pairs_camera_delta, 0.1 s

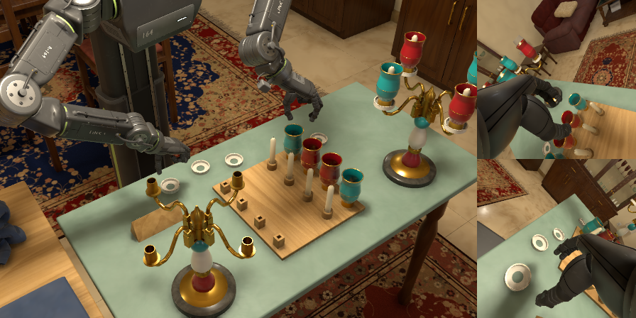R -184 15 1457, 2 75 66, 77 -43 47, 68, tips 12 -1 104, 20 80 105, 5 80 105, -9 34 55, -18 33 50. L 149 -102 1250, 4 75 66, -100 3 3, 37, tips 12 -14 104, 20 -64 105, 5 -64 105, -8 -34 55, -18 -33 50. Base. Camera 1090, -1 -74 -67

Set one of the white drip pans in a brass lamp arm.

R: position x=-13 y=+25 z=+45 rotation rx=+0.7 ry=+0.2 rz=+0.9 grip=+1 thumb thumb_x=+0 thumb_y=+0 thumb_z=+0 index index_x=+0 index_y=+0 index_z=+0 middle middle_x=+0 middle_y=+0 middle_z=+0 ring ring_x=+0 ring_y=+0 ring_z=+0 little little_x=+1 little_y=+0 little_z=-1 | L: position x=+0 y=+0 z=+0 grip=+1 thumb thumb_x=+0 thumb_y=+0 thumb_z=+0 index index_x=+0 index_y=+1 index_z=+0 middle middle_x=+0 middle_y=+0 middle_z=+0 ring ring_x=+0 ring_y=+0 ring_z=+0 little little_x=+0 little_y=+0 little_z=+0 | base forward=+0 left=+0 turn_left=+0.0
